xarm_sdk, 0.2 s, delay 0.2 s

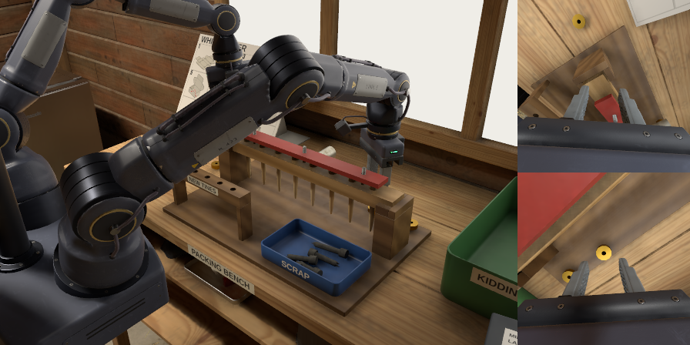R 615 -357 926, -1 0 -100, 54 84 0, 44. L 538 -5 1026, 0 -13 -99, 81 -58 8, 44. Base. Camera -239 -841 1492, 62 62 -48, 69 -72 -4
right.set_servo_cartesian([614.8, -357.2, 926.0, 180.0, -0.5, 147.3])
right.set_gripper_position(342)
left.set_servo_cartesian([537.7, -5.5, 1026.4, 175.6, 6.1, 54.3])
left.set_gripper_position(337)
base.move(0.0, 0.0, 0.0)

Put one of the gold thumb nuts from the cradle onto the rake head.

right.set_servo_cartesian([614.3, -357.7, 910.2, 179.9, -0.3, 147.2])
left.set_servo_cartesian([539.9, 43.9, 1003.9, 180.6, 1.8, 102.4])
base.move(-0.1, 0.1, 0.0)
